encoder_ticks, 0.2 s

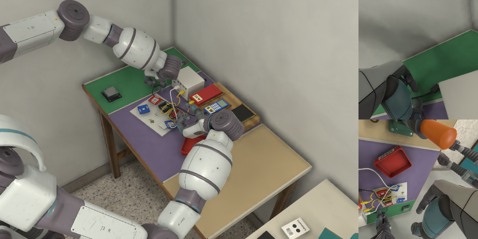R joints 46 28 -30 88 -82 89 -21, 678 -27 212, 21 97 -6, -65 10 -75, 12, tips 21 35 153, 23 81 155, 9 54 93. L joints 91 25 -121 61 -106 87 -30, 773 334 10, 3 6 -100, 25 -97 -5, 8, tips 24 -38 133, 26 -78 135, 9 -54 93. Torso joints 552. Base. Camera 87 -815 1234, 40 55 -74, 82 -58 1
2572,2365,1708,3047,1120,3057,1811,12,21,35,153,23,81,155,9,54,93,3086,2337,677,2747,836,3040,1702,8,24,-38,133,26,-78,135,9,-54,93,552,0,0,2048

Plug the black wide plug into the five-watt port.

2572,2365,1708,3046,1120,3057,1811,12,21,35,153,23,82,155,9,54,93,3073,2315,686,2694,856,3057,1716,8,24,-38,133,26,-78,136,9,-54,92,552,0,0,2048
